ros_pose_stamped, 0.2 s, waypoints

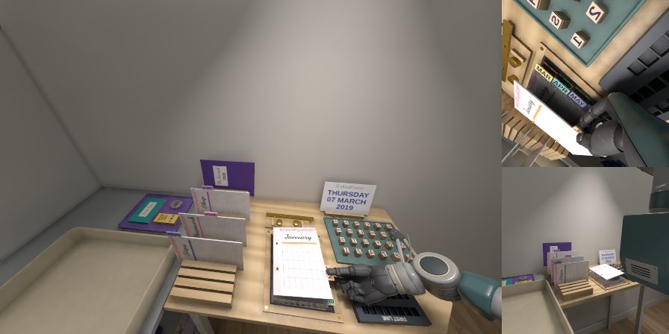R 371 -226 75, 13 99 -2, 13 -3 -99, 0, tips 15 41 125, 23 54 125, 7 53 125, -10 43 56, -22 42 51. Base. Camera 140 -5 581, 84 0 -55, 0 -100 0
pose: {position: {x: 0.3710, y: -0.2256, z: 0.0748}, orientation: {x: -0.712, y: 0.000, z: -0.091, w: 0.696}}
gripper: {position: 0.0000}
thumb: {thumb_x: 0.0149, thumb_y: 0.0407, thumb_z: 0.1246}
index: {index_x: 0.0227, index_y: 0.0543, index_z: 0.1253}
middle: {middle_x: 0.0072, middle_y: 0.0525, middle_z: 0.1249}
ring: {ring_x: -0.0100, ring_y: 0.0431, ring_z: 0.0558}
little: {little_x: -0.0218, little_y: 0.0419, little_z: 0.0506}
base: {forward: 0.0000, left: 0.0000, turn_left: 0.000}

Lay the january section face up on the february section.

pose: {position: {x: 0.3704, y: -0.2253, z: 0.0694}, orientation: {x: -0.740, y: 0.009, z: -0.097, w: 0.666}}
thumb: {thumb_x: 0.0149, thumb_y: 0.0635, thumb_z: 0.1146}
index: {index_x: 0.0212, index_y: 0.0432, index_z: 0.1208}
middle: {middle_x: 0.0054, middle_y: 0.0436, middle_z: 0.1202}
ring: {ring_x: -0.0101, ring_y: 0.0433, ring_z: 0.0557}
little: {little_x: -0.0214, little_y: 0.0419, little_z: 0.0506}
